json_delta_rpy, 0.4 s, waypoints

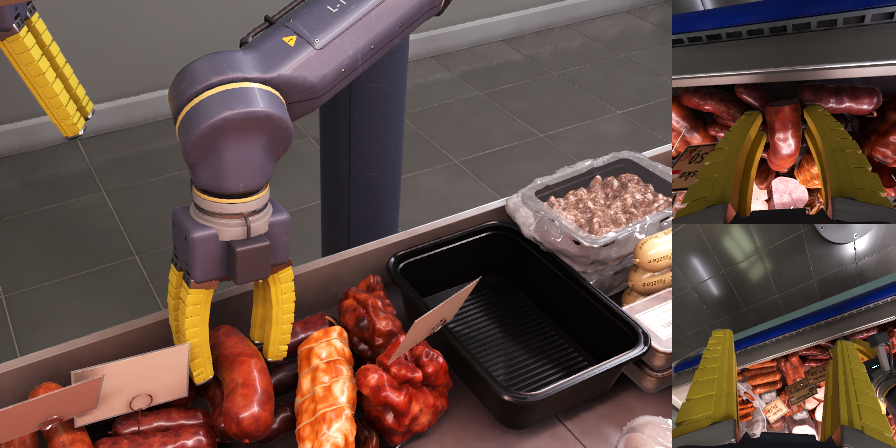R 593 -346 228, 0 0 -100, 0 100 0, 110. L 700 -140 47, 15 -6 -99, -47 87 -12, 51. Camera 1219 -41 587, -80 0 -60, 0 100 0

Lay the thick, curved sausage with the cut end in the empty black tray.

{"left": {"position": {"x": 0.1, "y": 0.2, "z": 0.3}, "rotation": {"roll": 0.0, "pitch": -0.1, "yaw": 0.0}, "grip": 0.35}}
